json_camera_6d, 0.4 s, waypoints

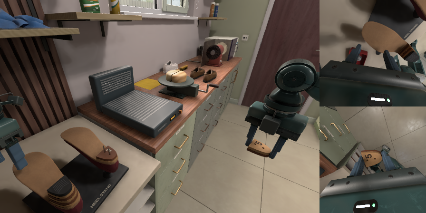R 286 115 408, 0 87 49, 67 37 -65, 50. L -384 140 368, -1 90 43, 98 9 -18, 65. Base. Head 0 30. Camera 1315, 0 -87 -50
{"right": {"position": [0.286, 0.115, 0.408], "rotation": [0.743, -0.328, 0.583, 0.669, 0.367, -0.646], "gripper": 0.050}, "left": {"position": [-0.384, 0.140, 0.368], "rotation": [0.201, -0.424, 0.883, 0.979, 0.095, -0.178], "gripper": 0.065}, "base": [0.000, 0.000, 0.000], "head": [0.001, 0.524]}

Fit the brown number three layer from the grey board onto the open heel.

{"right": {"position": [0.286, 0.115, 0.408], "rotation": [0.743, -0.329, 0.583, 0.670, 0.366, -0.646], "gripper": 0.044}, "left": {"position": [-0.490, 0.153, 0.350], "rotation": [0.418, -0.272, 0.867, 0.905, 0.208, -0.372], "gripper": 0.065}, "base": [0.000, 0.000, 0.000], "head": [0.000, 0.524]}
